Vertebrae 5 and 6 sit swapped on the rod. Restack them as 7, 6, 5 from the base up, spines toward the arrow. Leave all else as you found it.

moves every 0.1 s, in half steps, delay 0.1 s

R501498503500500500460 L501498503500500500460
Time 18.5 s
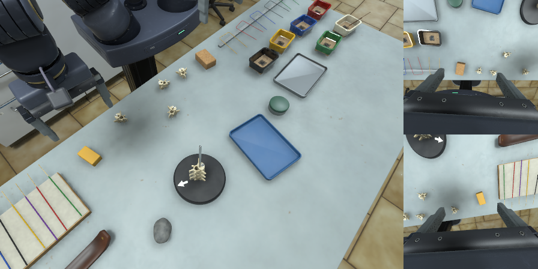C560 R442601316500600500426500432110e406524383 L515587388500600500427500432110e512520466

R509502504496502498500 L503504493496502498500
R523508508492504494500 L509514480490504493500
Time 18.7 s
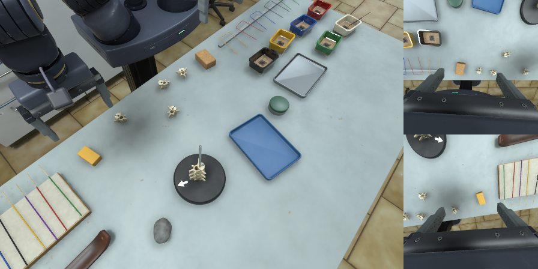C560 R442601316500600500426500432110e406524383 L515587387500600500426500432110e512520466

R539516511485506491500 L518524462483506490500
R553522514480508486500 L523532447478508485500
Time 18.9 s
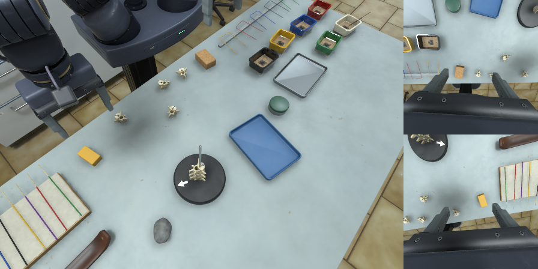C560 R445602316503600496425500434083e406524384 L516589384503600496425499434084e512520465

R565526512476510485500 L528538436473510483500
R569528512473510483500 L528542429472510480500
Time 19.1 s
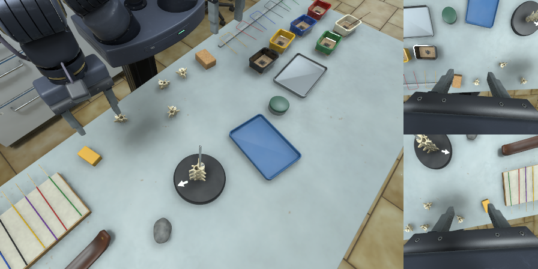C560 R453606317508599486422498437070e406522387 L519594376509598485423498437070e512521462

R571530513473510483500 L529540428469510481500
R571530513473510483500 L530540426469512481500
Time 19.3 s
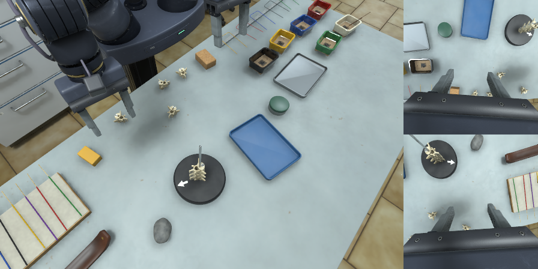C560 R460609318513596477420496440070e406521388 L522598369515596475420497440070e511522460

R570530510473512481500 L529538428470512479500
R567530507473512481500 L528538429470510479500
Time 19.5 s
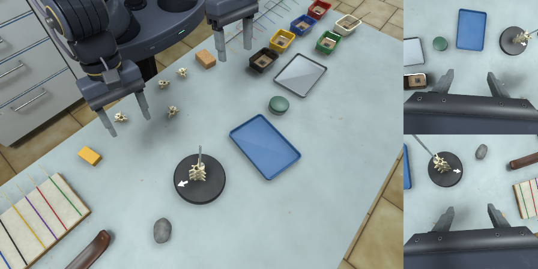C560 R466612319517594469418496443070e407521388 L524601363518593467418496443070e511523458

R568532505473510483500 L527540427469510481500
R569534503473510483500 L527538427469510481500
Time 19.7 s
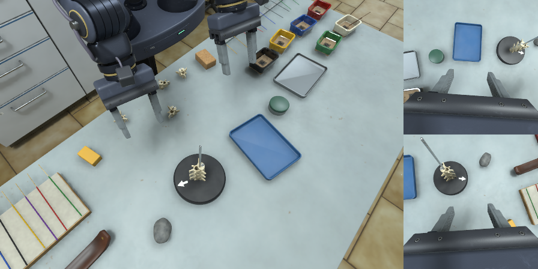C560 R472615319521589460415496447070e410521388 L527605355524587457416496446070e511525455

R561530502476510485500 L527532433471510482500
R553528500479510484500 L522528442474510484500
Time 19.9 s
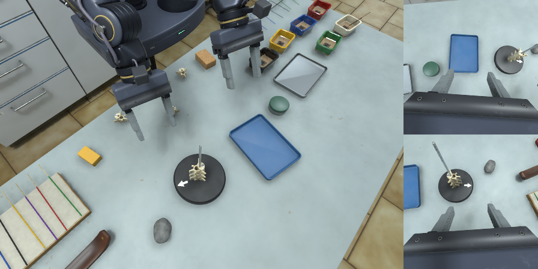C560 R481620319525582449413496451070e419521387 L531610346528579446413497450070e508528448

R546524495480508486500 L521524450478508485500
R540522494484508488500 L517522455480506486500
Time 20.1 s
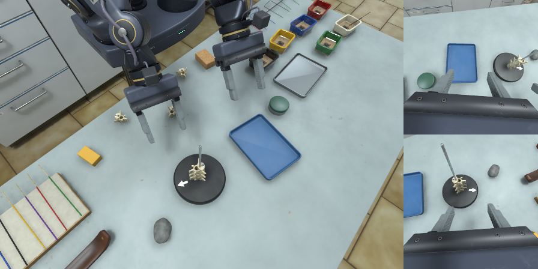C560 R486622319528577443412497453070e429521389 L533613341530574439412497453070e506531444

R530520492486506491500 L513518462481506489500
R523518489486506491500 L512516466485506491500
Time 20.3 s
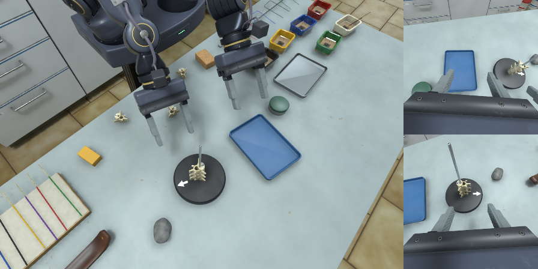C560 R489624318529575440411498455070e434522391 L534615337531570435411498455070e504532442

R524518487486506491500 L511516467485506491500
R524518480485506489500 L512518466485506491500
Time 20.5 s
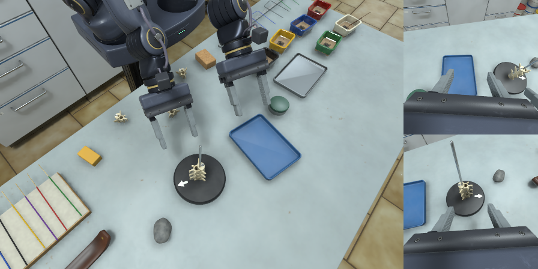C560 R491626317529571436410498457070e438523390 L535617333532565431410498457070e501534439

R521518479487506490500 L512516468485504489500
R513510486490504493500 L509508480490502493500
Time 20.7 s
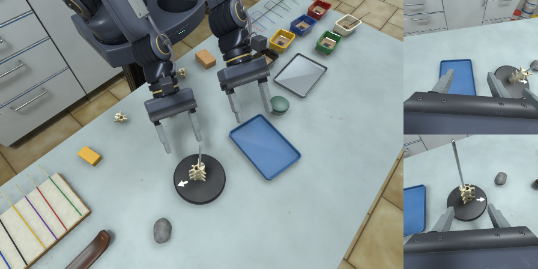C560 R493629314530567432409499459070e439526385 L536619330532560427409499459070e497537434

hold
hold
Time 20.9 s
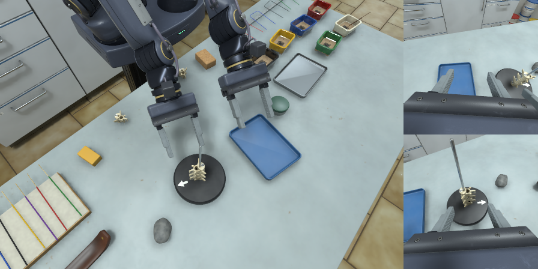C560 R494630313531564430408500460070e439528382 L537619328533557425409500459070e492541431

hold
hold
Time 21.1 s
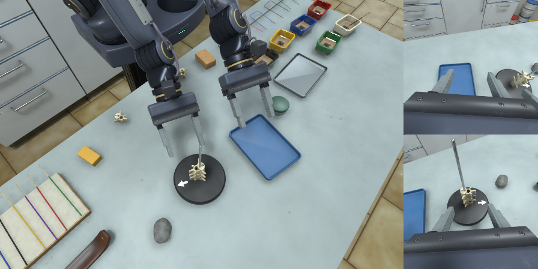C560 R495630313531564430408500460070e439528382 L537619328533557425409500459070e491541431

hold
R499496502
R498496504 L500498504
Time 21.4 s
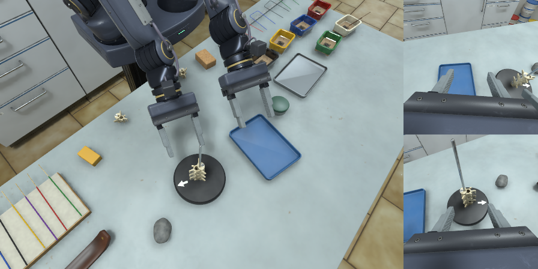C560 R495630313531564430408500460070e439528381 L537619328533557425409500459070e491541431

hold
hold
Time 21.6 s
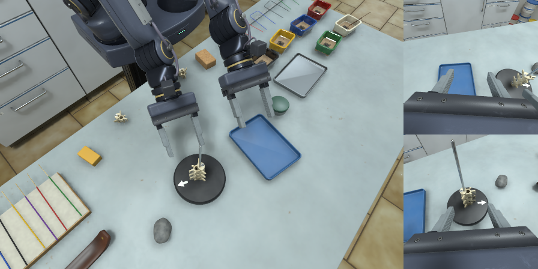C560 R494629313531564430408500460070e439528382 L537619328533557425409500459070e491541431

hold
R507502490
R515508476
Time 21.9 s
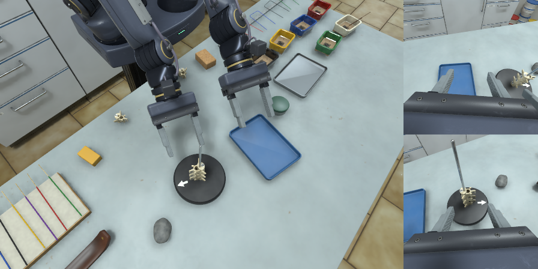C560 R495630313531564430408500460070e439529381 L537619328533557425409500459070e491541431

R526514459
R530514450
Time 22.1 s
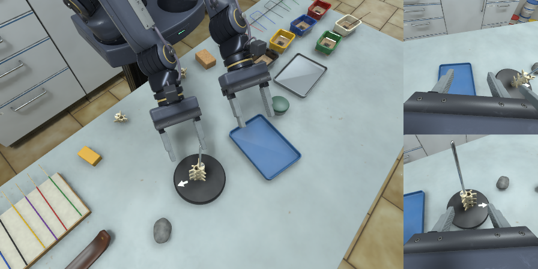C560 R497631308531564430408500460070e442531379 L537619328533557425409500459070e491541431

R527510451
R519502465
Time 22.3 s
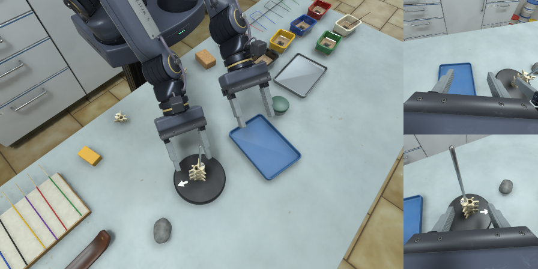C560 R500633304531564430408500460070e444533378 L537619328533557425409500459070e491541431

R510498483
hold
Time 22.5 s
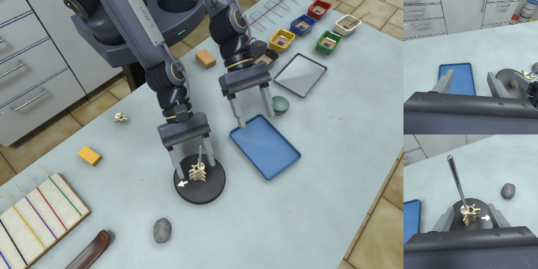C560 R501633300531564430408500460070e446535377 L537619328533557425409500459070e491541431

R501498503
hold
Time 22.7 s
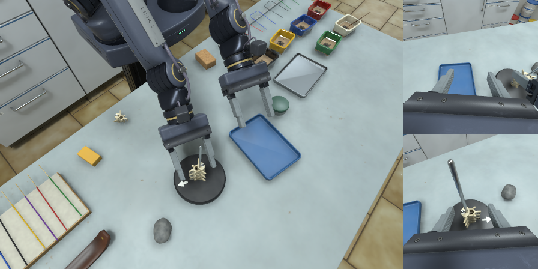C560 R502633300531564430408500460070e447535377 L537619328533557425409500459070e491541431

R499498502500500500464
hold
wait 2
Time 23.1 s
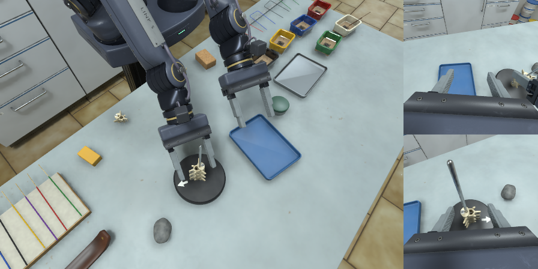C560 R502633300531564430408500460063e447535377 L537619328533557425409500459070e491541431

hold
hold
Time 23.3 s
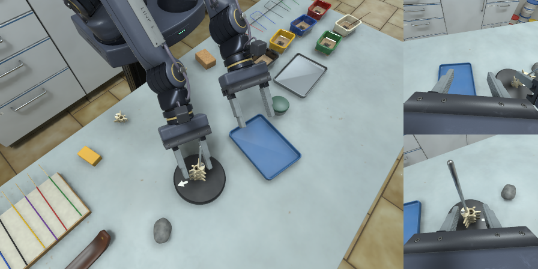C560 R502633300531564430408500460042e447535377 L537619328533557425409500459070e491541431

hold
hold
R498484504
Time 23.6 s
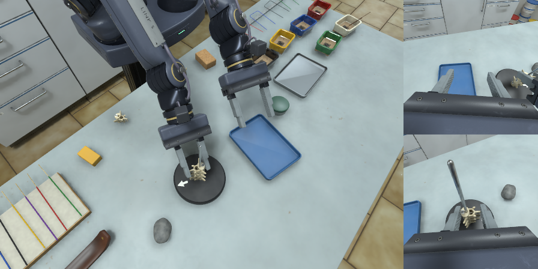C560 R502633300531564430408500460039e447535377 L537619328533557425409500459070e491541431

R498466504
R500444504e510472544
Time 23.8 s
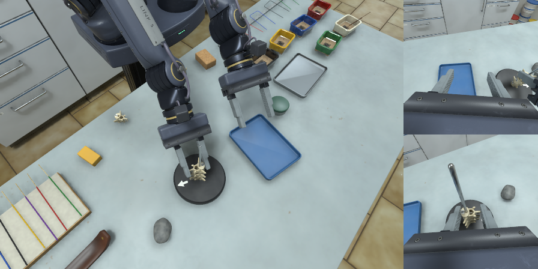C560 R502631300531564430408500460039e447535377 L537619328533557425409500459070e491541431

R499428502e515468558
R501414503e493466548
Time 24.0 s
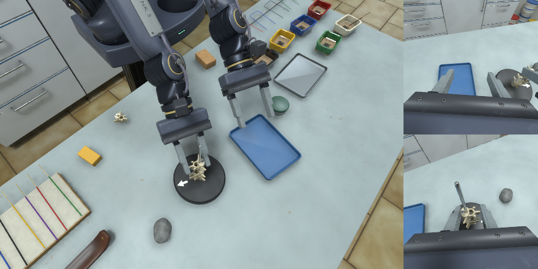C560 R501625300531564430409500460039e447532381 L537619328533557425409500459070e491541431

R501410503e459468523
R499412502
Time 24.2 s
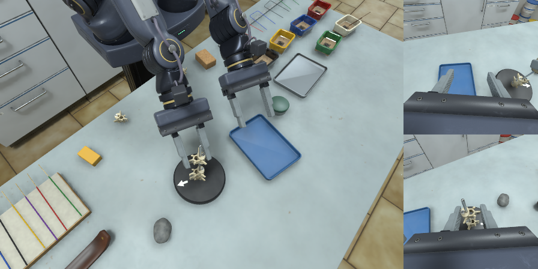C560 R502616300531564430408500460039e446528387 L537619328533557425409500459070e491541431

R499410502
R499416502
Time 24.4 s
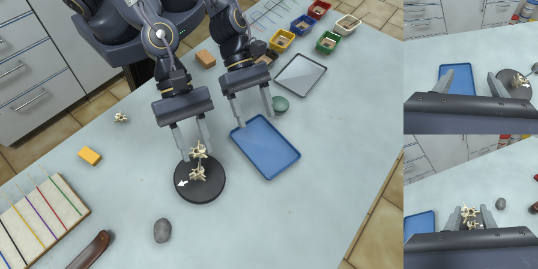C560 R501607300531564430408500460039e440525387 L537619328533557425409500459070e491541431

R499428502 L498498504
R487450500 L485502500
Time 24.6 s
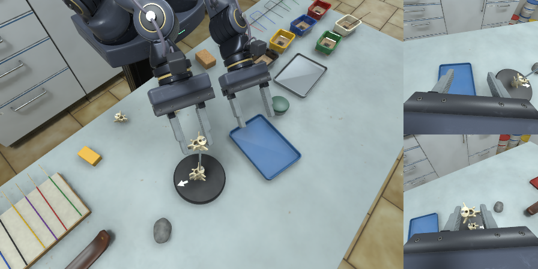C560 R501599300531564430408500460039e434523387 L537619328533557425409500459070e491541431

R470468497 L465506495
R446484493 L442512486
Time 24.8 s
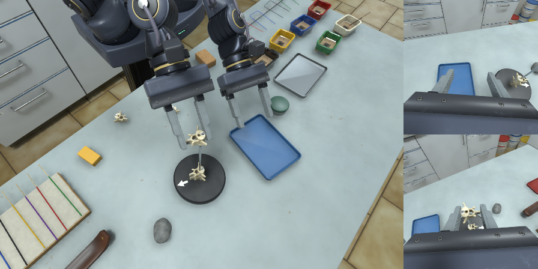C560 R500595300531564430408500460039e430522388 L535620328533557425409500459070e490541431

R428490489 L426516483
R413494484 L414522480
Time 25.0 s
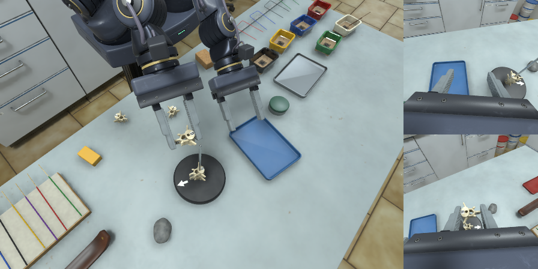C560 R492593298531564430409500460039e423521389 L527622325533557425409500459070e482544429

R408498484 L412522477
R408500484 L412524475
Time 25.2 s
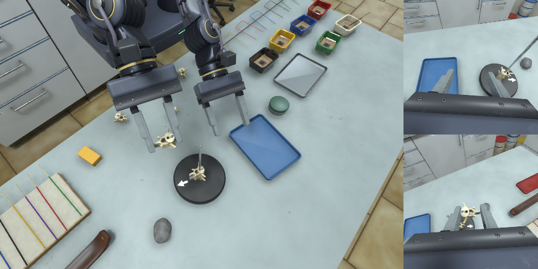C560 R482593296531564430409500460039e417520390 L518624323533557425409500459070e475547428

R412500486 L414528476
R414500486 L420530474
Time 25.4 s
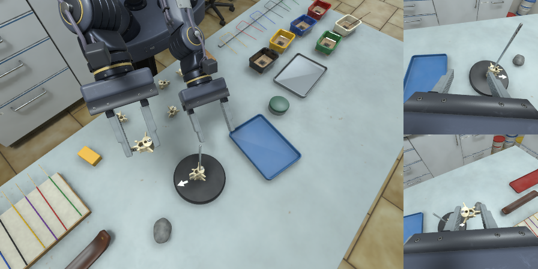C560 R473593294531564430409500460039e412519391 L509627320534557425409500459070e469551427

R414502486 L423532471
R428502489 L443530471
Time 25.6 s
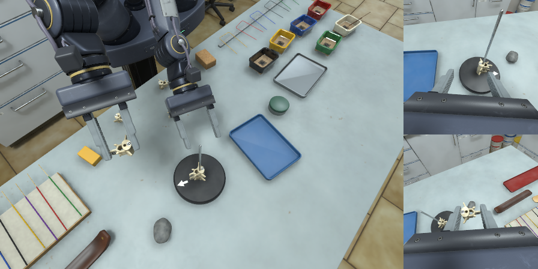C560 R464594293531564430408500460039e407519392 L501631317534557425409500459070e464556425

R446502493 L465528475
R470500497 L485518484
